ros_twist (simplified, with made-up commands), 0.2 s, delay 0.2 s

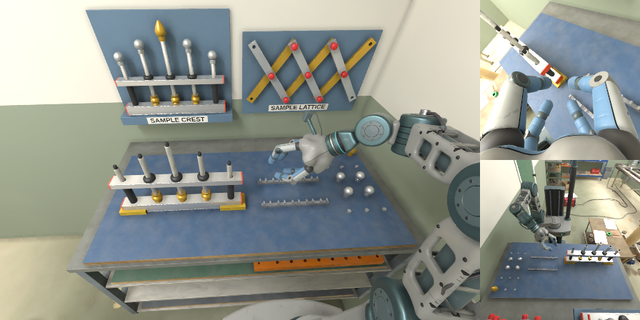R 480 5 227, 31 65 -69, -4 -72 -69, 47, tips 0 -33 157, 33 0 157, 0 33 158, -33 0 158. Base. Head -4 43. Camera 23 158 683, 73 -5 -68, -6 -100 0

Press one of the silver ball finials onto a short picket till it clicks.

twist: {linear: {x: -0.018, y: -0.212, z: -0.096}, angular: {x: -0.56, y: 0.37, z: -0.64}}
gripper: {position: 0.047}
thumb: {thumb_x: 0.000, thumb_y: 0.000, thumb_z: 0.000}
index: {index_x: 0.000, index_y: 0.000, index_z: 0.000}
middle: {middle_x: 0.000, middle_y: 0.000, middle_z: 0.000}
ring: {ring_x: 0.000, ring_y: 0.000, ring_z: 0.000}
cmd_vel: {linear: {x: 0.000, y: 0.000}, angular: {z: 0.00}}
head: {pan: 0.00, tilt: 0.00}
